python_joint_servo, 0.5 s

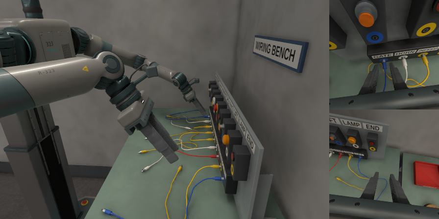R joints 78 69 -80 124 57 -70 57, 623 -366 308, 57 2 -82, 4 -100 0, 34. L joints 54 51 -72 89 40 -53 50, 750 378 101, 59 1 -81, 2 -100 0, 34. Torso joints 859. Base. Camera 667 -794 607, -13 91 -38, 99 12 -3
right.servo_j([1.356, 1.205, -1.403, 2.167, 0.987, -1.227, 1.000])
right.gripper.move(0.034)
left.servo_j([0.939, 0.882, -1.254, 1.559, 0.702, -0.921, 0.872])
left.gripper.move(0.034)
torso.move(0.859)
base.move(0.000, 0.000, 0.000)

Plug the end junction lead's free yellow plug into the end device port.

right.servo_j([1.292, 1.065, -1.493, 2.138, 0.948, -1.031, 0.786])
left.servo_j([1.021, 1.094, -1.218, 1.921, 0.806, -1.103, 0.931])
